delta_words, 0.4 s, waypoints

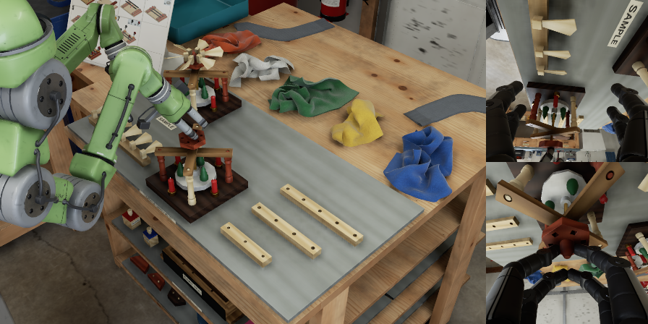R -134 821 1116, 44 85 30, -55 -1 84, 14, tips 19 -15 146, 18 16 146, -18 6 143, -18 -5 143. L -288 877 1289, 38 87 -33, 65 0 76, 119, tips 18 68 147, 18 -68 147, -18 -68 147, -18 68 147. Base. Camera 1885, -2 64 77, 100 2 0

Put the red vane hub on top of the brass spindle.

R ccw 1 open 6t500497500i500504500m500504500r500497500 L near 30 tipaway 1 ccw 21 tipleft 2 close 29t500489500i500519500m500520500r500481500 B500500500
